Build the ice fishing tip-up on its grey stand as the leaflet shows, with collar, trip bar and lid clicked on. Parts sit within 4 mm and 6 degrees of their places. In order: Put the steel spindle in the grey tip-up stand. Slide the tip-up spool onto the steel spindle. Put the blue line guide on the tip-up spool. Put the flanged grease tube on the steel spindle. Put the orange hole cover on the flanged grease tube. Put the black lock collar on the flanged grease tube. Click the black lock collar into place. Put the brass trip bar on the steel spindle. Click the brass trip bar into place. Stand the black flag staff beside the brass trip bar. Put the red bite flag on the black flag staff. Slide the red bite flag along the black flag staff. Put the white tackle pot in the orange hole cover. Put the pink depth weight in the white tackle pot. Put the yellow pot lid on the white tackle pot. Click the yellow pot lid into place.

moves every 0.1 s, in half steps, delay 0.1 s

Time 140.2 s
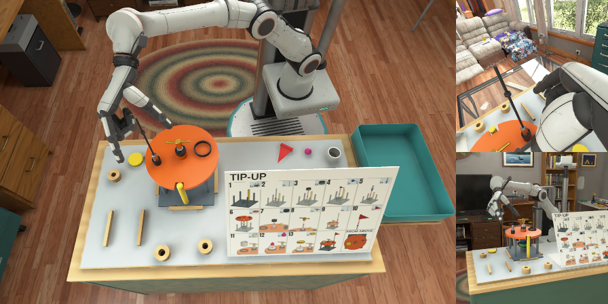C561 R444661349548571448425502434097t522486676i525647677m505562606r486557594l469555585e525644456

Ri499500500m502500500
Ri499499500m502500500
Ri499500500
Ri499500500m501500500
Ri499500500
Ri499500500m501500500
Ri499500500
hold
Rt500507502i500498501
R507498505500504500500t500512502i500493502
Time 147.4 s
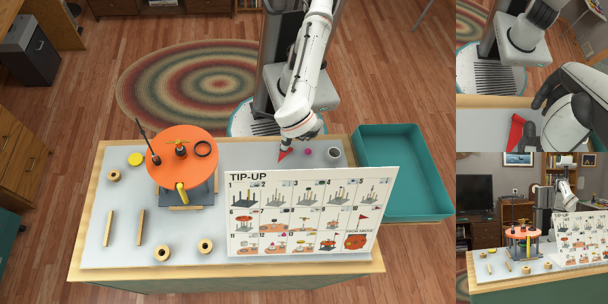C561 R553711377498599490551510585012t524542655i525590656m509562605r486557594l470555585e570626453

R496536498498502498500
R498530500
R498522502
R498512502
R500504502
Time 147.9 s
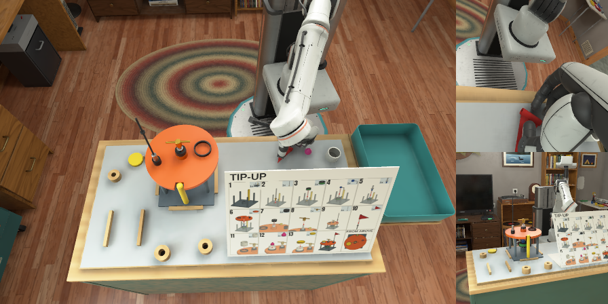C561 R552718376498599489552510585012t524542655i525590656m509562605r486557594l470555585e569626452

hold
Rt500503500i500497500
Rt500505500i500495500
hold
Ri501495500
Rt500502501i501495500
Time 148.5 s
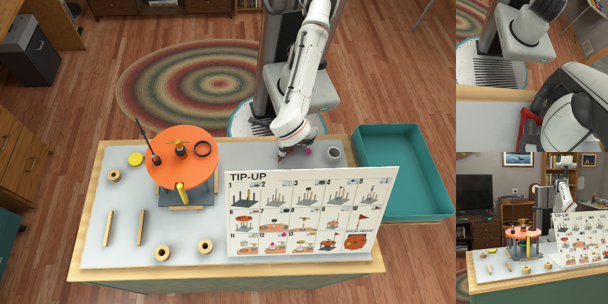C561 R552719376498599489552510585006t524546654i525587657m509561605r486557594l470555585e569626452

Rt500502501i501495500
Rt500503501i500495500
Rt500503500i500495500
Rt500503500i500500499
Rt500504500
